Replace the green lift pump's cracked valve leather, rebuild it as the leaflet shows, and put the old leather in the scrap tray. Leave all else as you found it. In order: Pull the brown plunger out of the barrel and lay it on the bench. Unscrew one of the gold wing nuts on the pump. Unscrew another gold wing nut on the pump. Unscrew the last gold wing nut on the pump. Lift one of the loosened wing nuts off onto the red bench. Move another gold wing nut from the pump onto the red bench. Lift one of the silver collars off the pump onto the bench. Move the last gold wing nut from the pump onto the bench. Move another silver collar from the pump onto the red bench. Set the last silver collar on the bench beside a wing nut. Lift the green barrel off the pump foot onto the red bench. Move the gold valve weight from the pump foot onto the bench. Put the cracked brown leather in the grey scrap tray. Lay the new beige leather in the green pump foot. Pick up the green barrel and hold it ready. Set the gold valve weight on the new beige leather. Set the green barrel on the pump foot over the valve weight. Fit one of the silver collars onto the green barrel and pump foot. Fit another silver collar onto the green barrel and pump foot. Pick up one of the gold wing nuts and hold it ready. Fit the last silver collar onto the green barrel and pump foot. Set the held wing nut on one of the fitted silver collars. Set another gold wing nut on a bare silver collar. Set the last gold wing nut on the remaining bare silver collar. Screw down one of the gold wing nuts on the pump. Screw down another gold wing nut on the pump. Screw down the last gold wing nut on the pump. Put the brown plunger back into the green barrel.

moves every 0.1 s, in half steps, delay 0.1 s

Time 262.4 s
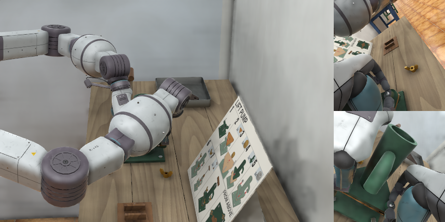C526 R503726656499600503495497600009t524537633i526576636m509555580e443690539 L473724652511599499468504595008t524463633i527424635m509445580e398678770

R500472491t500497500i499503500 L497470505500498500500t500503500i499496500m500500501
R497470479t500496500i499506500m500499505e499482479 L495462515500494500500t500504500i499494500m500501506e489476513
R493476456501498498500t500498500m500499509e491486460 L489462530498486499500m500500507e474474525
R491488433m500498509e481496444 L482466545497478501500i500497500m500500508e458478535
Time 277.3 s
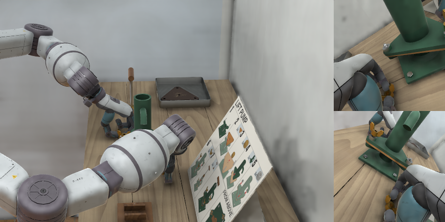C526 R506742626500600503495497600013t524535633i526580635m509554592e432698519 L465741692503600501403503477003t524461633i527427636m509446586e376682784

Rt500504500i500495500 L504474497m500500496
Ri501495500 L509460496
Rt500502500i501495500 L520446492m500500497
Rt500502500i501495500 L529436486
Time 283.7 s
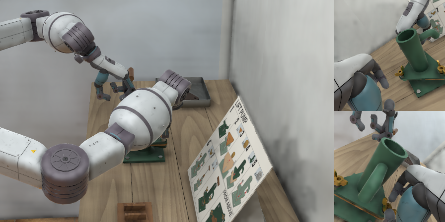C526 R504716654500600504495496600016t524532633i526581635m509554584e443686538 L461704690500600500401500488015t524467633i526417635m509446592e377668785

R515462443497498501500t500501500m500499509e495472469
R521466421497496501500i500501500m500500506e492476462
R522472410497494501500m500501504e487482458
R523476409497496501500
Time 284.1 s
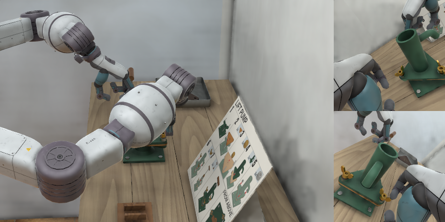C526 R508710639500600503493497600015t524533633i526583635m509554591e441682530 L461704689500600500401500488015t524467633i526417635m509446592e377668785

R519478420496496500500
R516486441
R512490463
R504496482
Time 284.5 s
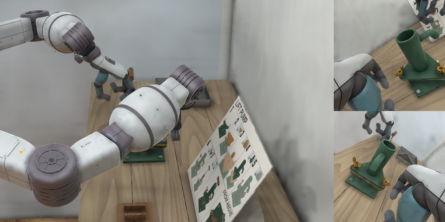C526 R511706626500600501491499600015t524534633i526583635m509555592e439680524 L461704689500600500401500488015t524467633i526417635m509446592e377668785

hold
R500500500
R502500501500498500500
hold
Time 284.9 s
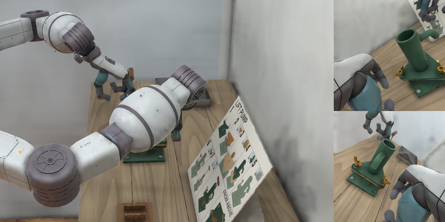C526 R511706625500600501491499600015t524534633i526583635m509555592e439680524 L461704689500600500401500488015t524467633i526417635m509446592e377668785

hold
Lt501499500i500499500
Lt516492503i499490504m499499507
Lt544472500i500460511m498487538
Lt558450486i502431501m497434562
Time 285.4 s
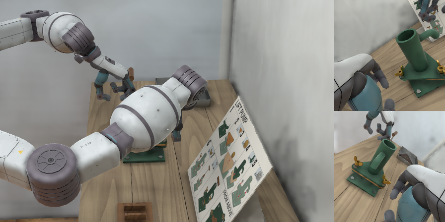C526 R511706625500600501490499600015t524534633i526583635m509555592e440680524 L461704689500600500401500488014t533463636i525411638m508446597e377668785

Lt545433468i507422481m498381535
Lt511431458i510446475m500380493
Lt487450467i510475482
Lt490478482i507496496m501484489
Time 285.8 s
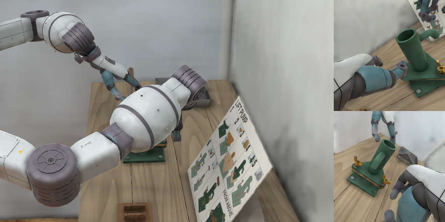C526 R511706625500600501490499600015t524534633i526583635m509555592e440680524 L461705689500600500401500488041t589386600i533326624m506324638e377668785

Lt495498500i504504503m500509508
Lt497511513i503512511m500564527
Lt486519522i503527521m501617497
Lt474524521i502532522m501616447
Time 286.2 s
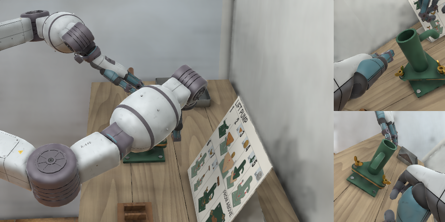C526 R511706625500600501490499600015t524534633i526583635m509555592e440680524 L461705689500600500401500488016t576380600i539333630m507355654e377668785

Lt472519512m500569429
Lt479509503i500514507
Lt491504500
Lt498503503m500500492
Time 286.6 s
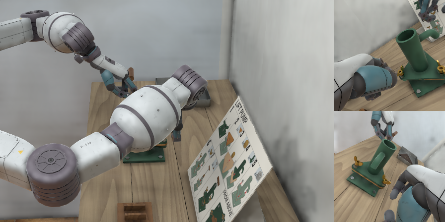C526 R511706625500600501490499600015t524534633i526583635m509555592e440680524 L461705689500600500401500488000t545401616i540362649m507451587e377668785

Lt500503502m500499494
Rt516508503i499510504m499500508 Lt500502501
Rt544528500i500541510m498513539
Rt558550486i504572500m496566561
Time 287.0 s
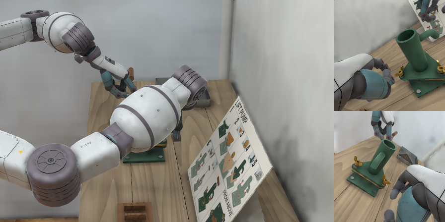C526 R511706625500600501490499600014t542542637i525597641m508555606e440680524 L461705689500600500401500488000t544404617i540364650m507450580e377668785

Rt545566468i508573486m498620534
Rt511568458i510552475m500619492
Rt487550467i509524482m501572470
Rt493522480i505505495m501514490
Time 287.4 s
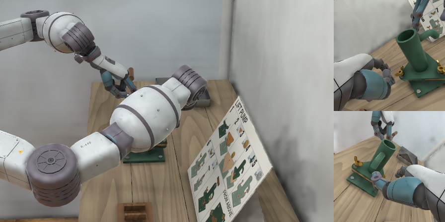C526 R511706626500600501490499600039t584619596i535674623m506683632e440680524 L461705689500600500401500488000t544404617i540364650m507450580e377668785

Rt494504499i503494506m500489509
Rt496489513i503487512m500439527
Rt486481522i503474520m501385498
Rt474476521i502470520m501385448
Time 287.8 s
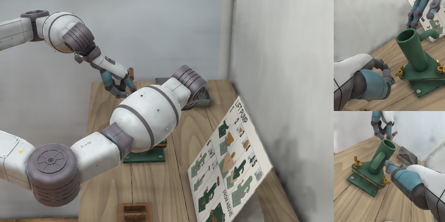C526 R511706625500600501490499600015t575620600i539665631m506646653e440680524 L461705689500600500401500488000t544404617i540364650m507450580e377668785

Rt472481513m501429429
Rt480488507i500487507
Rt492496500m500498484
Rt498497501m500500492
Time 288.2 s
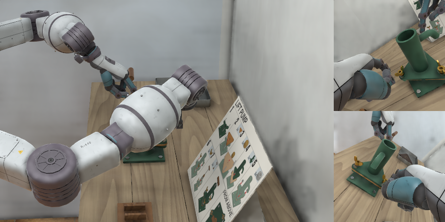C526 R511706625500600501490499600000t546598618i540638649m507549587e440680524 L461705689500600500401500488000t544404617i540364650m507450580e377668785

R497502501t500498500i500499500m500501494 L501500498
R489506508t500498500 L499504488
R482516518498500499500t499499500 L495512478500502500500
R477528524e498508499 L495522466
